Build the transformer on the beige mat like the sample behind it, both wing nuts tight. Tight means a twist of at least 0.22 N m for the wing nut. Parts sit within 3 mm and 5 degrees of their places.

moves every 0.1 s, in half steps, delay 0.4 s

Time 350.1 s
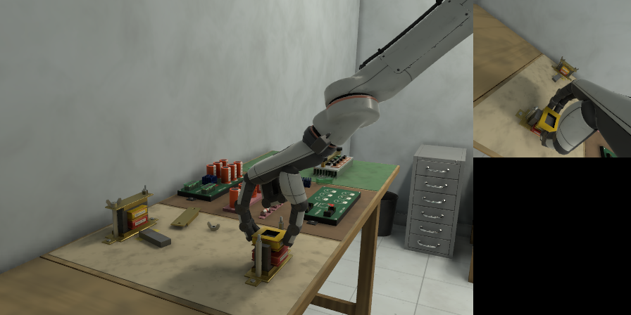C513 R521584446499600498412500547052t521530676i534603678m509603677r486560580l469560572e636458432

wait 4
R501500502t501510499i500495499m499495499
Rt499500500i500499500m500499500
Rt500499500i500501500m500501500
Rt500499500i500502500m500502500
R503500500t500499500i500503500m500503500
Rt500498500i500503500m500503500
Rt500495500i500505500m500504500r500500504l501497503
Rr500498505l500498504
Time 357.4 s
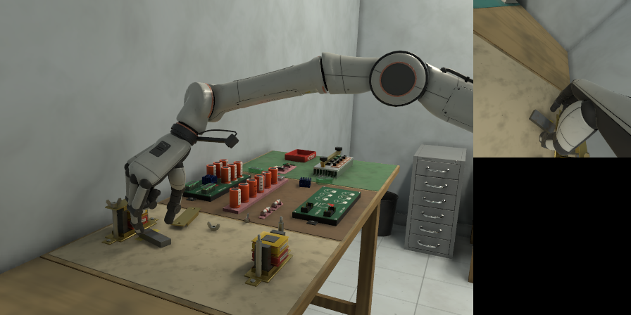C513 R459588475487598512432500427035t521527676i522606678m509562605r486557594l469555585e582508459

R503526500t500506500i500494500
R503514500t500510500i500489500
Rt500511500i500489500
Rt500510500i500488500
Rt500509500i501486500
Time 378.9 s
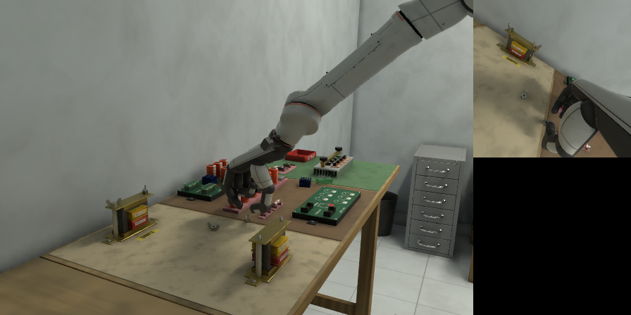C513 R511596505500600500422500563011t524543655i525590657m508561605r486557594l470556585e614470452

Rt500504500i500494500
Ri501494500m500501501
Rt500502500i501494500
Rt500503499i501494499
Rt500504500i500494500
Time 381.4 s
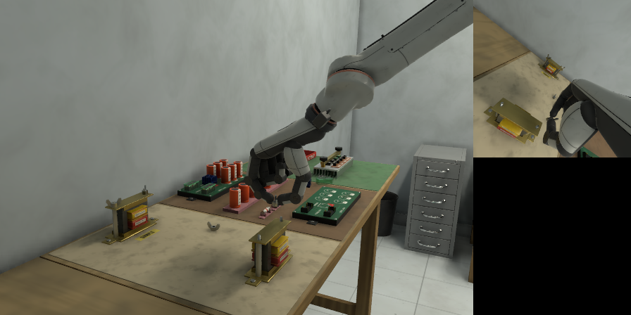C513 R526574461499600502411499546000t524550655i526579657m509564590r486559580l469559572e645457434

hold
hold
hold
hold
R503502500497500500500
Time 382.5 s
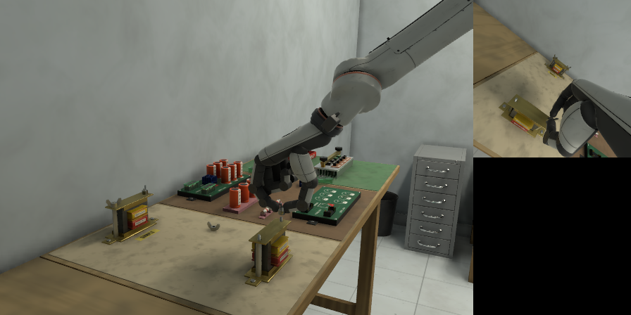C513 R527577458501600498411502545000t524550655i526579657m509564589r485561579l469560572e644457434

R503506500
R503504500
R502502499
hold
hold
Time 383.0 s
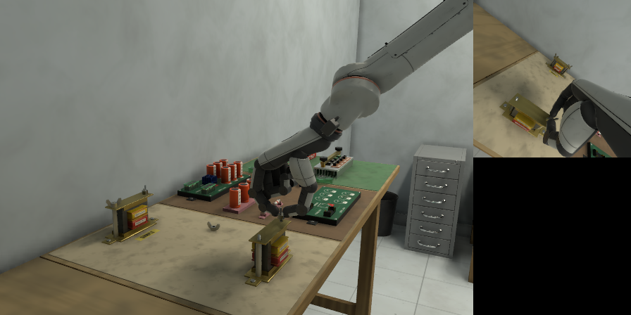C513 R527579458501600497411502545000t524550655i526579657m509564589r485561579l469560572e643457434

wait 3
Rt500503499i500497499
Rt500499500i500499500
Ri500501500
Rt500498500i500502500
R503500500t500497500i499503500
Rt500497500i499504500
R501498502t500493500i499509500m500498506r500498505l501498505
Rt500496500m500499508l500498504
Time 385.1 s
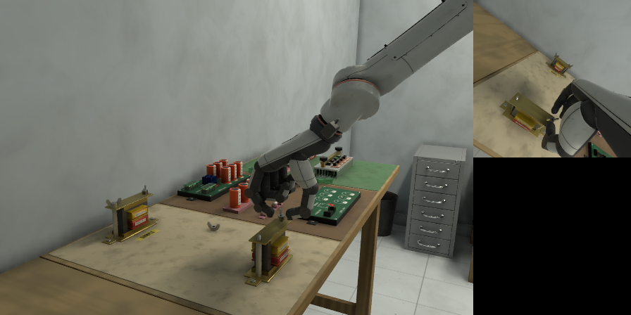C513 R527580458501600497411502545011t524543655i525590656m509562605r486558592l469556581e643457434

R503480500r500499501l501499501
R508474497500496500500t499493500i499507500l501499501
R513470493503494500500t500497500i500503500
R516470491503492500500t498492505i498507505
R517472490501492502500t500498500i500501500
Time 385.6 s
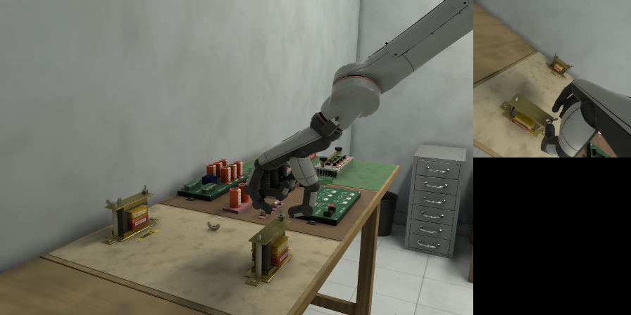C513 R527577458501600497411502545019t524538655i524596656m509562605r486557594l470556584e644457434

R520476490500492500500t497494508i498506508
R520484490502492499500t497493513i499510516
R517492490502490499500t499489518i499512518
R516498491500492500500t501492513
R513498493500494500500t503496506i500503504
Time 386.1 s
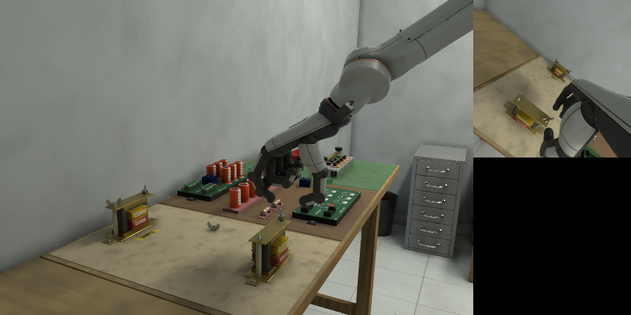C513 R531570455500600499408500538030t523531657i523602659m509562605r486557594l470555584e653456432

R509500496500496500500
R506500498
Rt499498501
hold
hold
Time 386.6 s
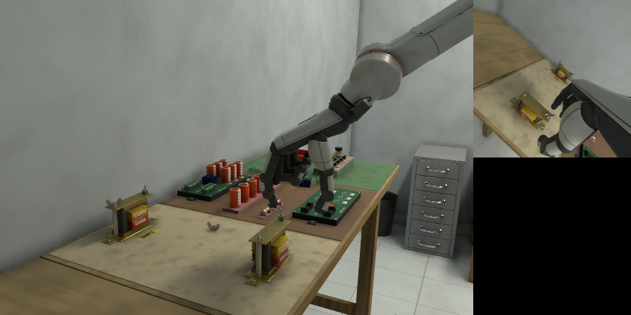C513 R535569453500600500405500532047t523520676i521615678m509562605r486557594l470555584e657456431

Rt499499500
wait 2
R501512502
R501524504
R501526509
R505516514
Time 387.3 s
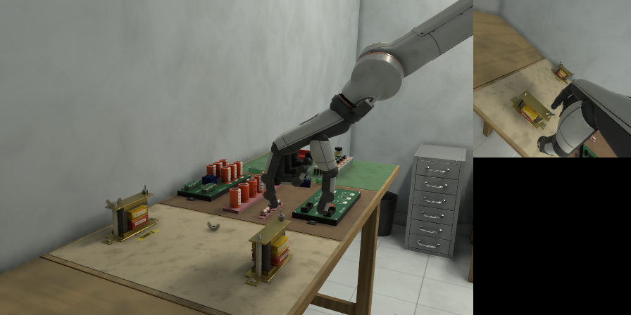C513 R535569453500600500405500532050t521518677i521615678m509562605r486557594l470555584e657456431

R513506518
R521500522
R528498514
R532500504i500498500
R531498492502500499500i500496500
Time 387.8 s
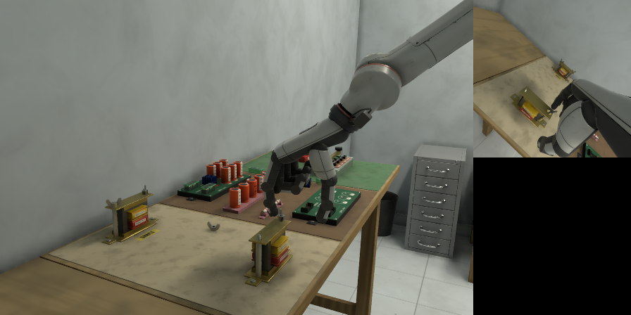C513 R536574456500600500405500532050t521517677i521616678m509562605r486557594l470555584e655456432

R527500483
R517500473i500494500
R505500466i500494499
R490498470i501494499
R480498472
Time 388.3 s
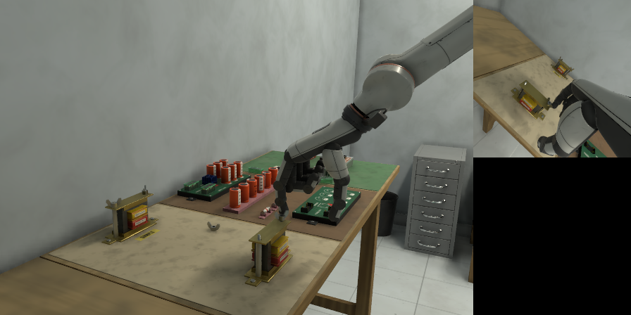C513 R543574456500600501405500532051t521518677i521619678m509562605r486557594l470555584e661456431

R471500484
R469500495i501502501
R471502508i501504501
R477500519i501506501
R484500529i500508501
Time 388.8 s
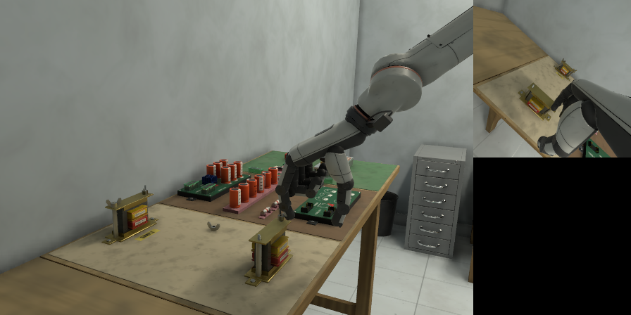C513 R540574449500600501405500532047t521518677i521609677m509562605r486557594l470555584e660456431

R495498534i499509501
R511498532i499507500
R521498529
R530498518
R535500507i498499500
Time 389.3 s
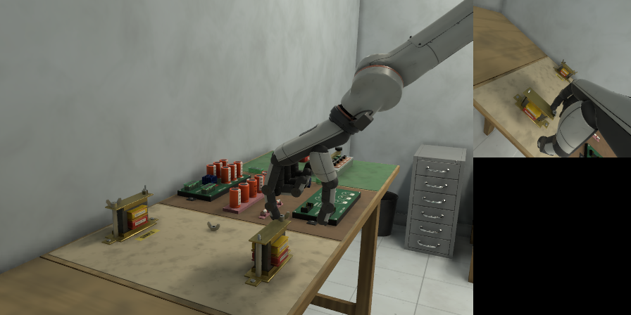C513 R535575453501600500405501532049t521518677i523613678m509562605r486557594l470555584e654456432

R533500494i498497500
R528500484i498494500
R518498474i500492500
R506498468i501491500
R492498469i502492499
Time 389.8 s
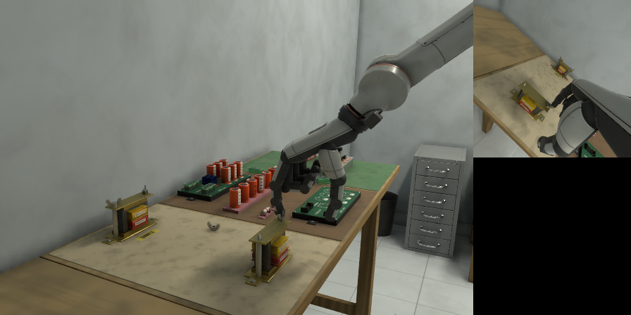C513 R541575457500600500405500532053t521517677i521622678m509562605r486557594l470555584e660456431

R481500474i502495499
R473500483
R468500494
R470500507i501503501
R475500516i501505501
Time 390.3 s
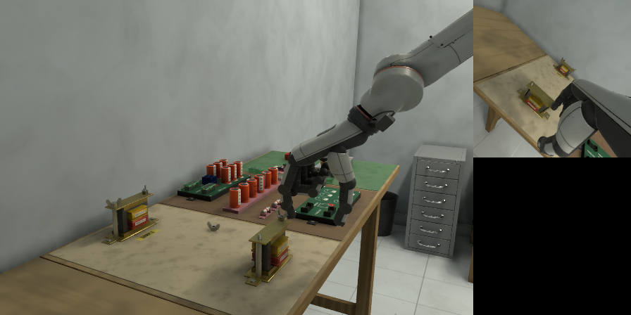C513 R542574450500600501405500532048t521517677i520611677m509562605r486557594l470555584e661456431

R484500526i501508501
R495500534i500509501
R509498533i499508501
R520498530i498506500
R529498519
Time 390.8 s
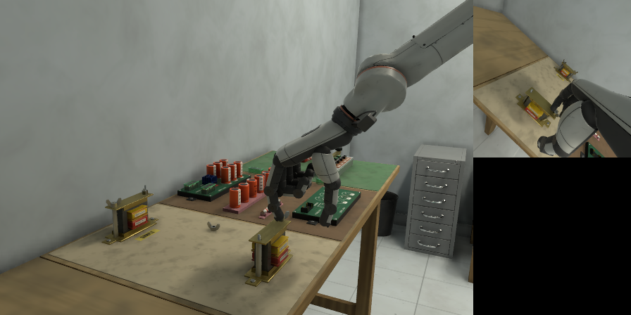C513 R535575452501600500405501532047t521517677i523610678m509562605r486557594l470555584e654456432

R534500510
R534500495500500500500i498497500
R528498484i499494500
R518498474i499492500
R509500469i501491500
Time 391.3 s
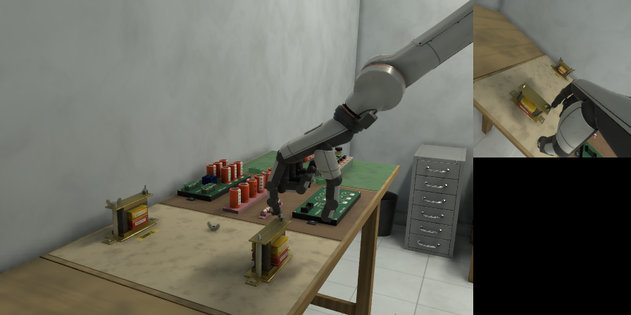C513 R540575457500600500405500531053t521517677i522622678m509562605r486557594l470555584e658456431

R496500468i502491500
R484500472i502494500
R471500481i502497500
R467500492
R469500505i501503501
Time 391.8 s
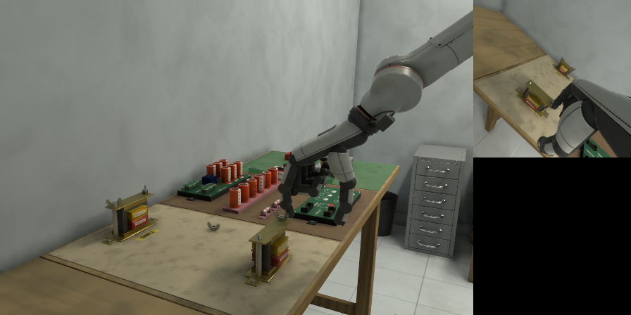C513 R543575451500600500405500532050t521517677i520614678m509562605r486557594l470555584e662456431

R475500516i501505501
R484500526i500507501
R494500532i500508500
R506498533i499507500
R518498531i498506500
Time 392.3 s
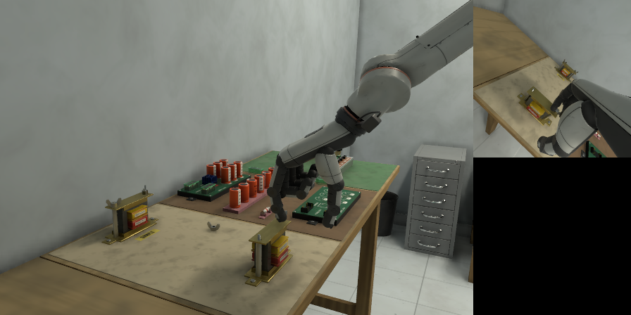C513 R536575450501600500405501532046t521517677i522608678m509562605r486557594l470555584e655456432

R528498522
R534498510i498500499
R535500497i499497499
R531500488i499495499
R521500478i500493500
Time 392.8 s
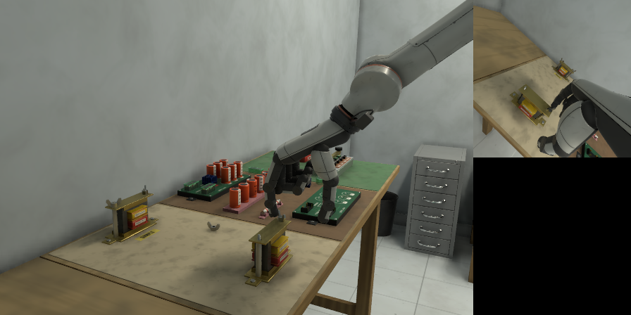C513 R538575457500600500405500531052t521518677i522620679m509562605r486557594l470555584e656456432

R512498472i501492500
R505498479i502492500
Ri502494500
hold
R499500498
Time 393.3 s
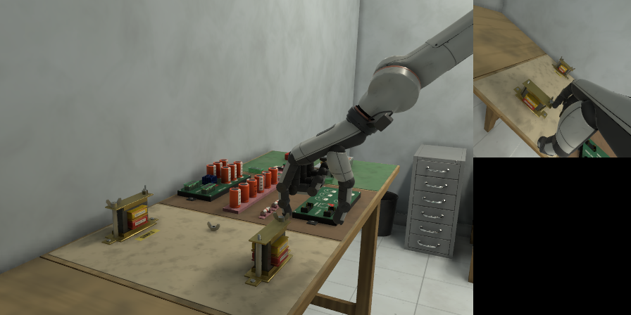C513 R544575453500600500405500532051t521517677i520618678m509562605r486557594l470555584e662456430

R498500497
R493500487i501501501
R485500479i501502501
R474500482
R469500491i501503500
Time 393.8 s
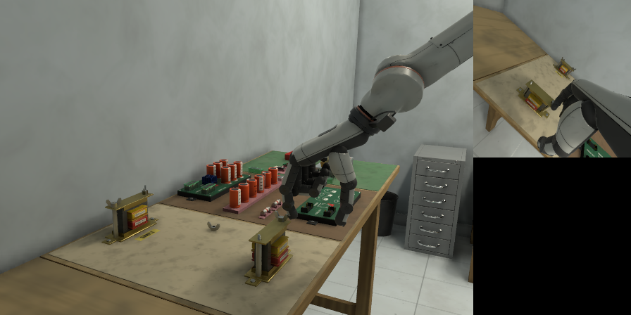C513 R544575452500600500405500532048t521517677i521612677m509562605r486557594l470555584e663456430

R471500504i501504500
R475500516i501505500
R483500525i500507500
R492500530i499507500
R504498529501502502500i499506500
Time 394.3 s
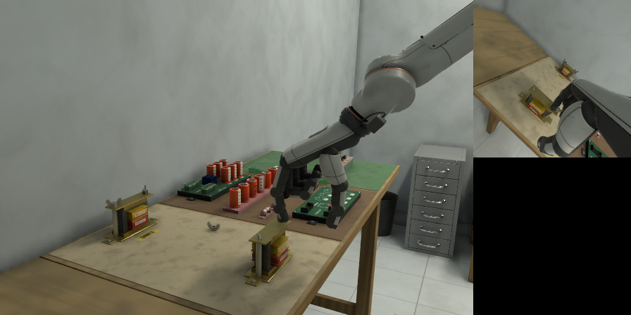C513 R537575449501600500405501532047t521517677i522610678m509562605r486557594l470555584e656456432

R510498525501504502500i498504500
R515498514500510500500
R515500507500516500500
R512500499500524500500i498498500
R507500493500530500500i498496500
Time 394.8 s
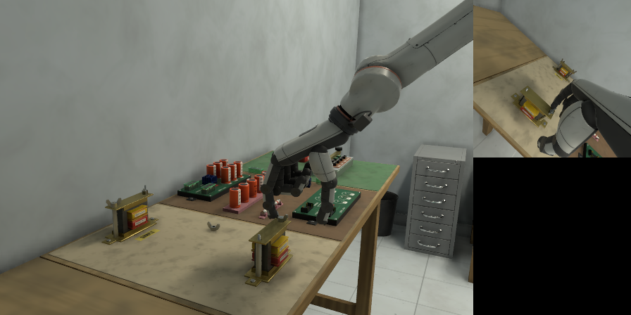C513 R536575455500600500405500532052t521517677i523619678m509562605r486557594l470555584e654456432

R503500490502532499500i498494500
R502500489502534499500i499493500
R502500486502540499500i500492500
R499500478500556500500
R494500472500568500500i500492500
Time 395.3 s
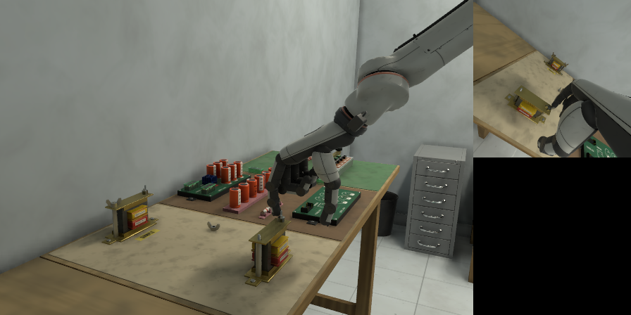C513 R537575455500600500415500552053t521517677i521620678m509562605r486557594l470555584e655456432

R491500467500572497500i500491499
R488500467500570497500i500489499
R488500469500564497500
R487500472500556497500i501484499
R490500475499544498500i501481499
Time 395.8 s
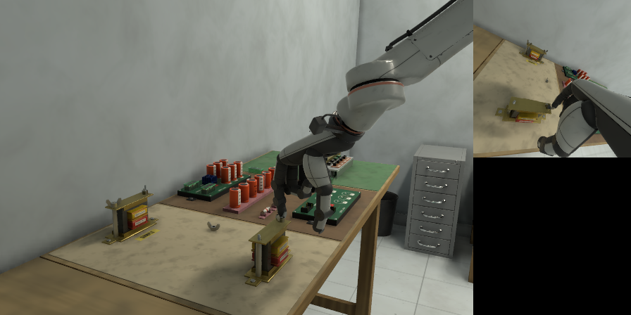C513 R536575450499600500447500585053t521517677i521620678m509562605r486557594l470555584e648456431

R493500480499530498500i501477499
R497498482499518498500i501473499
R500498483499510498500i501471499
Ri501468499
Ri501466498
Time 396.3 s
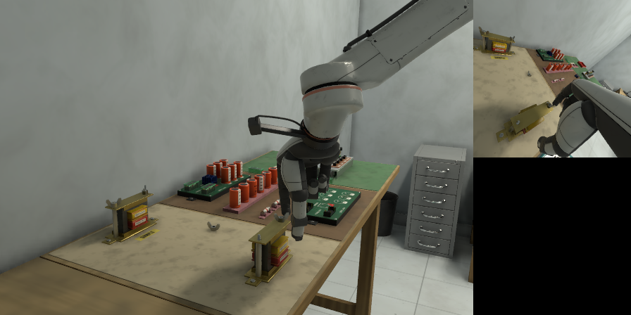C513 R531575445500600501497499600056t521517677i521628677m509562605r486557594l470555584e627461426

Ri502463498
Ri502461497
Ri502460496
Ri502459496
R503500493i503457495
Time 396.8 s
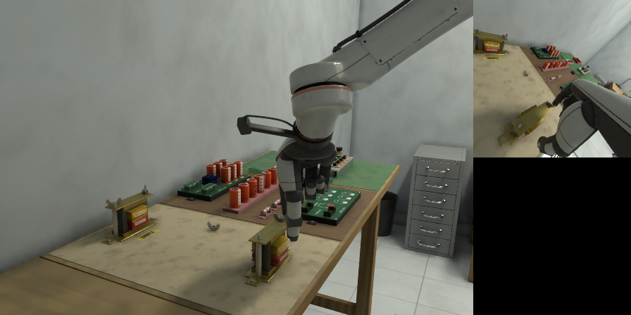C513 R531575445500600501501499600056t521517677i521627677m509562605r486557594l470555584e625462425

R503500510i504456494
R500494520i504458494
R500486520i504464493
R498476511
R500468500i503478495
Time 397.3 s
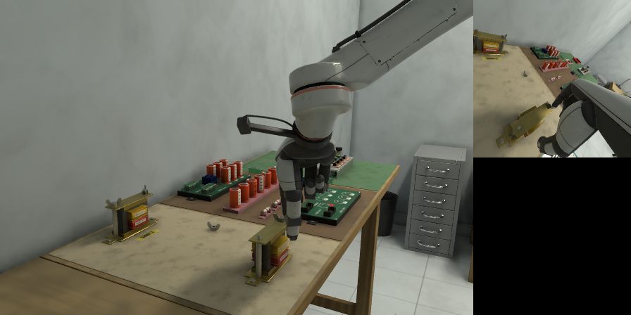C513 R531575446500600501501499600052t521517677i520619678m509562605r486557594l470555584e625462426

R504476495i501493499
R500488497500500500500i498520505
Ri497529505
Ri498525503
Ri499513501
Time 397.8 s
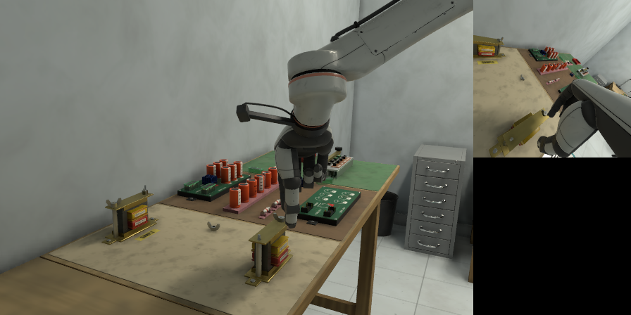C513 R530570450500600500501500600034t521517677i524583673m509562605r486557594l470555584e627461427

Ri500505500
R502498503t501502499i500497495
R491502514t501508491i501491484
R476508528t502513482i502488479
R457516546t500509484i502490484
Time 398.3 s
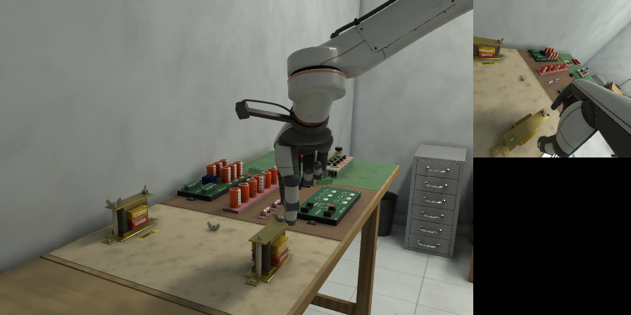C513 R530570450500600500501500600049t521517677i521614678m509562605r486557594l470555584e627461427

R442522560t499502492i501490493
R436524569t500504493i501490499
R433526571t502510495i501495500
R431524572501498502500t502511495i500495500
R433524571t501509499i500497500
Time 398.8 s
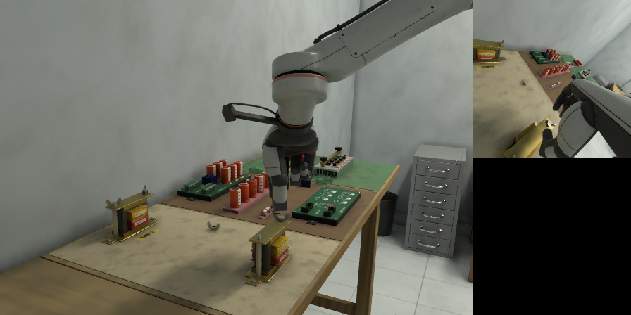C513 R523573458501600500501500600029t523530660i524600657m509562605r486557594l470555584e622463429

R432524569t501503500
R432528569i500499500
R438536565501498504500t500501500
R448544558t500499499i501498499r500500499
R469544535t500504498i501494498m500500497r500501497l500500498
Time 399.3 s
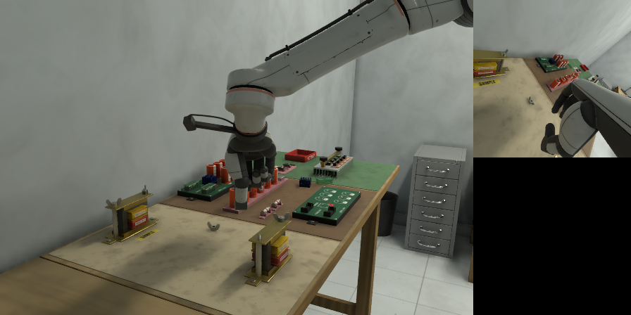C513 R503580479502600499500501600013t524542655i525590657m509562605r486557594l470555584e601476436

R485538516t500501500i500500499m500500501r500501500l501500500
R497520502i499502501r500500501l500500501
Rt500500501i499503501
hold
hold
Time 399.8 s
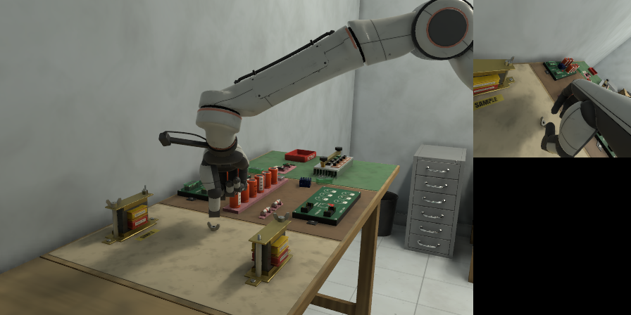C513 R492591491501600499500501600010t524543654i525587656m509562604r486557593l470555583e591487442

hold
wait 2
R504514499
R504528499
R504534499
R503524500t500503500i500497500
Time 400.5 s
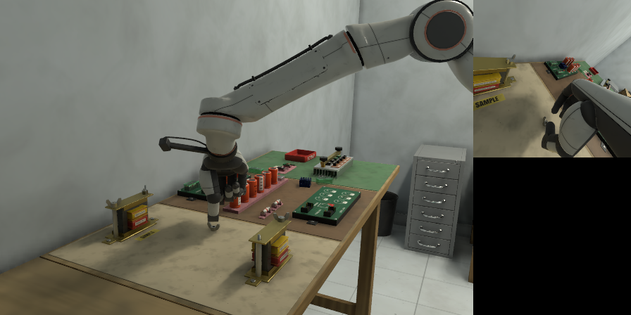C513 R491592491500600500500500600011t524544655i525590656m509562606r486557594l469555585e590488442

R503514500t500506500i501495500
hold
Ri501495500
Rt500502500i500495500
Rt500502500i500495500
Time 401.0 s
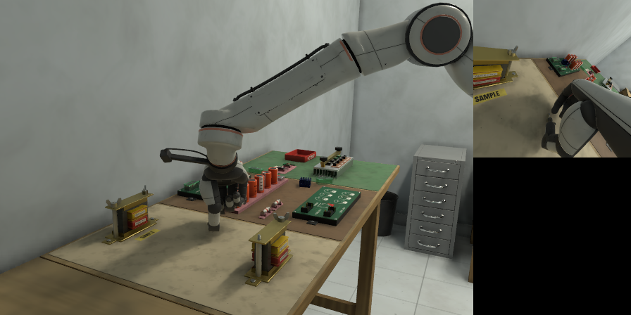C513 R491599491500600500499500600009t525545655i525589657m509562606r486557594l469555585e588490442

Rt500503500i500495500
Rt500503500i501495500
Rt500499500i501495500
Rt500501499i500498499m500500499r500500499l501500499
Rt500504497i500497497m500500496r500501496l501501497
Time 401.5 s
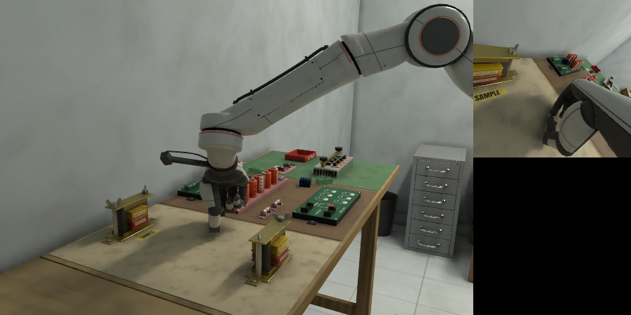C513 R491600491500600500499500600000t525550655i526582657m509562606r486557594l469555585e588490442

Rt501505498i500499498m500499495r500500496l501501496
R502494499t501506498i501496498m500500495r500500496
R503474498t501506498m500500495r500500496l500501496
R506452491500494500500t501506498i501494498m500500495r500500496
R519440464500478500500t501507497i501494497m500500496r500501496l501501497
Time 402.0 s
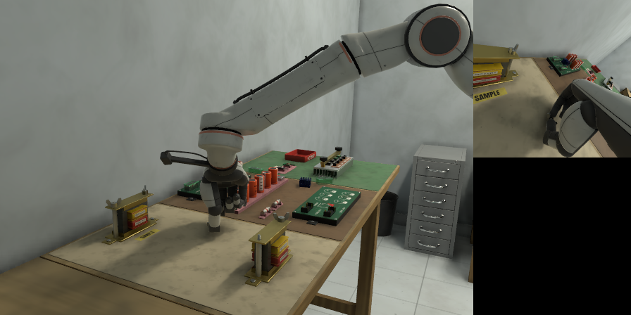C513 R491599491500600500500500600000t524551655i526579657m509562603r486557592l470556583e588490442

R532442432500460500500i501493497m500500496r500501496l501501497
R543450412500450500500m500500496r500501496l501501497
R547460404500446500500
R547464402499444498500m500501496r500501496l500501497
R548464399499442498500
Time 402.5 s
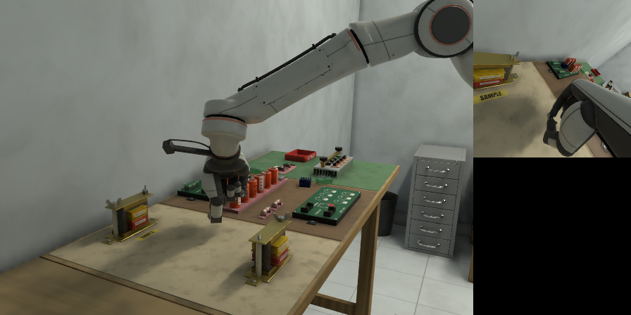C513 R493592487500600500492500600000t524551655i526579657m509562597r486557587l470557578e593484440

R547464402497442500500
R547466402497444500500m500501498r499502498l500500499
R545466405497446500500
R541470411496448498500
R531490438496462498500
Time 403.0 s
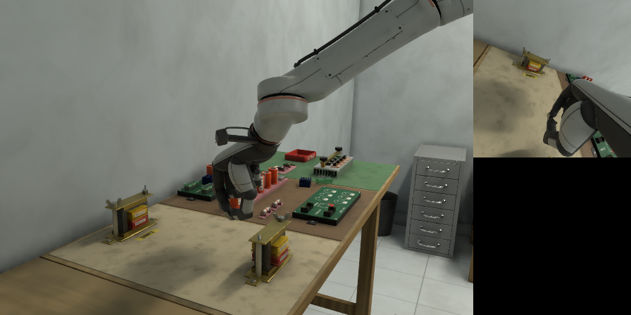C513 R505580458500600502440499580000t524551655i526579657m509563590r486559581l469559573e621463431

R519510464496476498500
R508514484
R502506496497498500500
hold
hold
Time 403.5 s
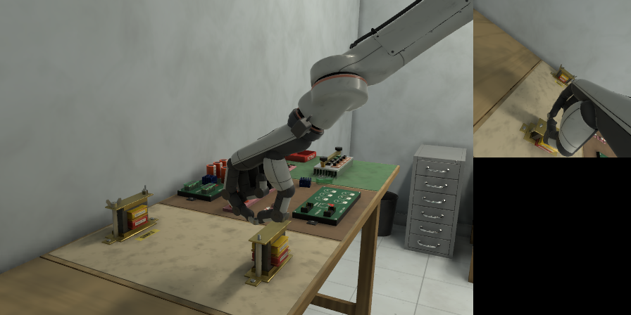C513 R514574437500600502413499549000t524551655i526579657m510564589r486560580l469559573e635459430

hold
hold
hold
R502500503497500502500
R502502503496500505500
